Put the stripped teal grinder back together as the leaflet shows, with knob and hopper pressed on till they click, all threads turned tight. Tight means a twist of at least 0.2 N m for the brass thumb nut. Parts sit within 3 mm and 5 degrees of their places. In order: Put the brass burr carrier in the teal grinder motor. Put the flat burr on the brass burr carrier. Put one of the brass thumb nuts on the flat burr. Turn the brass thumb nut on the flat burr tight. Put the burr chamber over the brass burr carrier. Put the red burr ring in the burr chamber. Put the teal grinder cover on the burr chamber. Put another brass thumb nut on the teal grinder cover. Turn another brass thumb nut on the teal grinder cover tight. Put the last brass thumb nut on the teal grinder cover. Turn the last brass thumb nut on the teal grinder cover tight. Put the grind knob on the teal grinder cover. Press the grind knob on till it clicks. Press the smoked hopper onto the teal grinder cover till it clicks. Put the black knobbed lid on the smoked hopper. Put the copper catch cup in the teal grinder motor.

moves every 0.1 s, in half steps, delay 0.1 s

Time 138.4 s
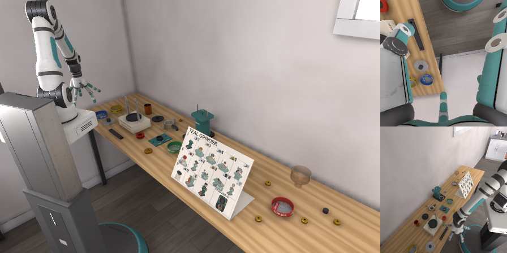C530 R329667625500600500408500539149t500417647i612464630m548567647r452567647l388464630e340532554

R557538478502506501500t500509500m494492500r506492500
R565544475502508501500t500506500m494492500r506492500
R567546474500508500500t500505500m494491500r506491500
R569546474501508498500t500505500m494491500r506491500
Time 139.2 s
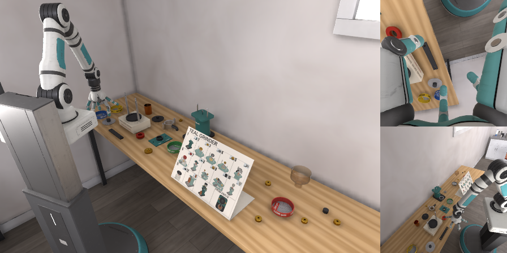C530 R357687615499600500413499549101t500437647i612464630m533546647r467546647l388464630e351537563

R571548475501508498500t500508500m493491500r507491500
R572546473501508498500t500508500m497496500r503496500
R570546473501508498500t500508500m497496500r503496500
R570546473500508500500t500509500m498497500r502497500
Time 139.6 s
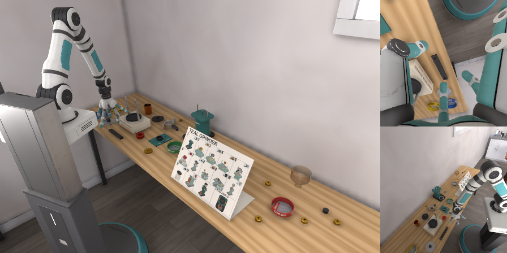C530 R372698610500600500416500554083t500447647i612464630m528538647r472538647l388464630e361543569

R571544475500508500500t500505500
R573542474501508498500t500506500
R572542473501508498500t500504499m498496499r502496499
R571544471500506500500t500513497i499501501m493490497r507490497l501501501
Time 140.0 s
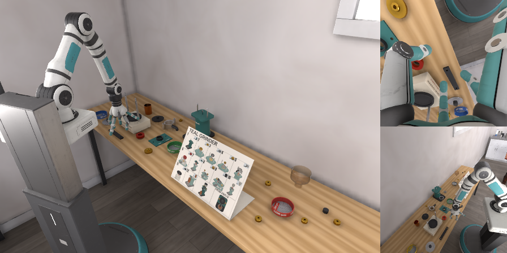C530 R387708605499600500419499559073t500454647i612464630m526535647r474535647l388464630e373549573

R570546473500506500500t500502500i501500499m500500499r500500499l499500499
R570546473501508498500m502503501r498503501
R570544473501508498500i503499497l497499497
R570544473501508498500
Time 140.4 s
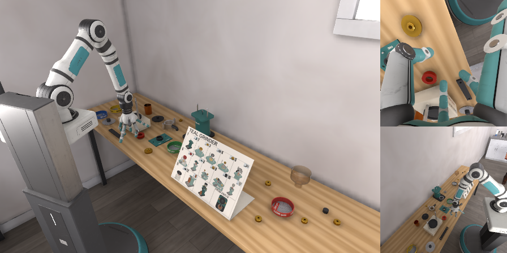C530 R400717600499600500422499562068t500457647i611464631m525534646r475534646l389464631e383556574

R569546474501508498500
R566546476500508500500
R559542477500506500500
R552536478499506497500
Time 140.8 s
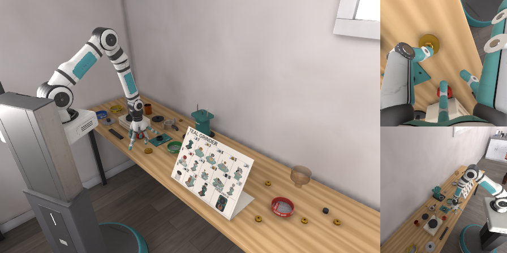C530 R417728595499600500426499567071t500457647i611464631m526535647r474535647l389464631e398568573

R540530482
R529524486500504500500
R518520492
R510516496
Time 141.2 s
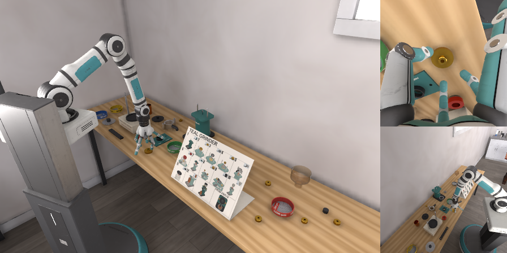C530 R424734592499600500428499569071t500457647i611464631m526535647r474535647l389464631e404574572

hold
R499502497
hold
hold
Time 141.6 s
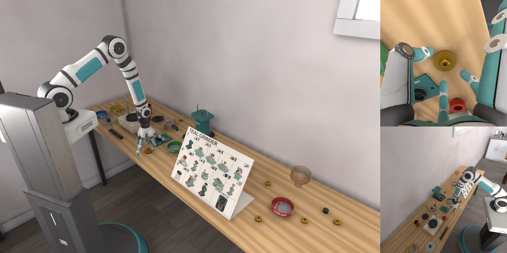C530 R424736592499600500428500569071t500457647i611464631m526535647r474535647l389464631e404575572

hold
hold
hold
R498496499
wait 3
R499500497
R498506499
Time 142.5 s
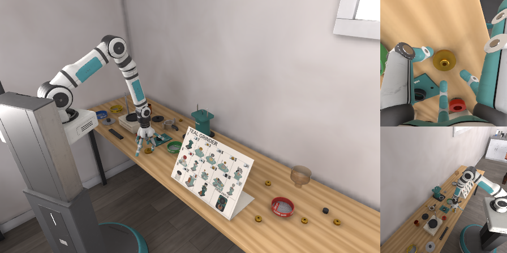C530 R424735592499600500428500569071t500457647i611464631m526535647r474535647l389464631e404575572

R495508502
R495510502
R498510499501500498500
R501510498
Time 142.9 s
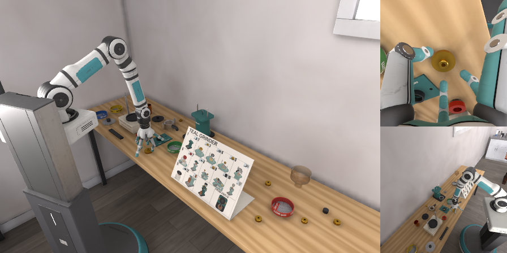C530 R423738592499600500428500569071t500457647i611464631m526535647r474535647l389464631e404577573

R501508498
R501510498
R499510497
R498510499
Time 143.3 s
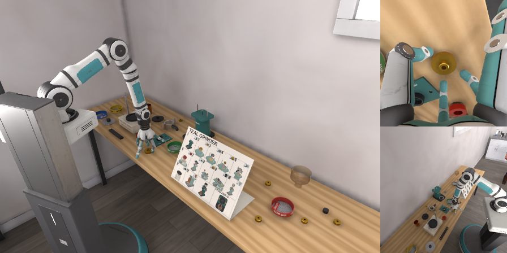C530 R424740592500600500428500569071t500457647i611464631m526535647r474535647l389464631e405578574

R498510499
R499510497
R501510498
R499498497
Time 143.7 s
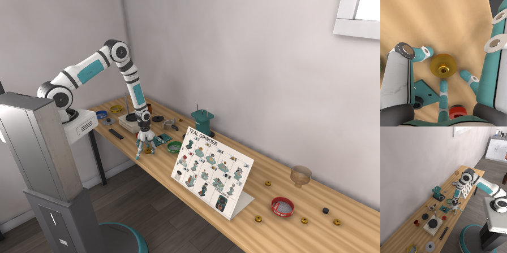C530 R423742592500600500428500569071t500457647i611464631m526535647r474535647l389464631e406580574

hold
hold
hold
hold
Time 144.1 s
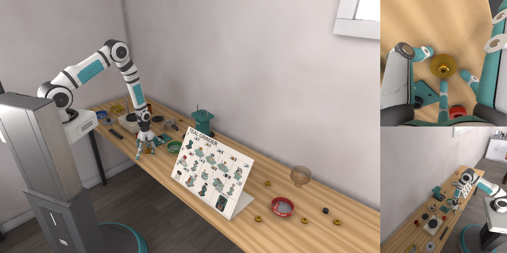C530 R423742592500600500428500569071t500456647i611464631m526535647r474535647l389464631e406580574

hold
R502502496
R502504494t500502500i502499498m498498500r502498500l498499498
R500506494t500506500m496495500r504495500
Rt500509500m495491500r506492500
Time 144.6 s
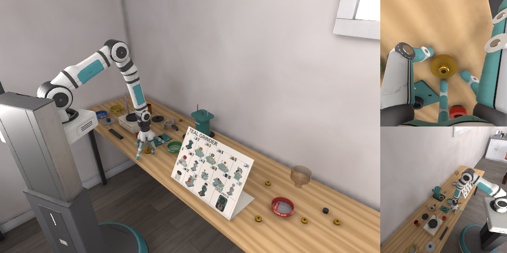C530 R424742592500600500428500569071t500458647i611464631m525536647r474535647l389464631e406580574

Rt500510500m493489500r507490500
Rt500511500m493489500r507490500
Rt500507498i499500500m497495498r504495498l501500500
Rt500512495i497501503m494492496r506491496l503501503
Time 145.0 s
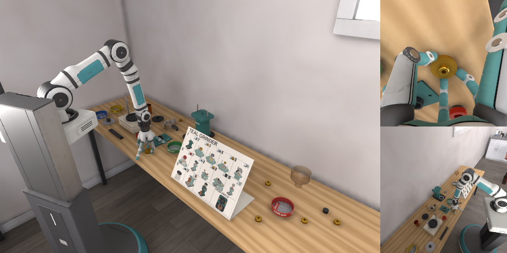C530 R424742592500600500428500569049t500468647i612464630m519527647r481527647l388464630e406580574

Rt500516492i494502505m492489494r508488494l506502505
R499500497i494502505l506502505
R498482499i494502505m492489495r508488495l506502505
R502460501500498500500i494502505l506502505
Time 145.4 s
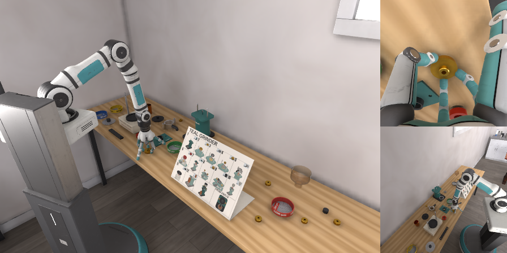C530 R424742591500600500428500569046t500470646i605466636m519526646r482526646l395466636e406581574

R513436510500492500500
R526422521500488500500
R543416533500486500500
R555416540500484500500
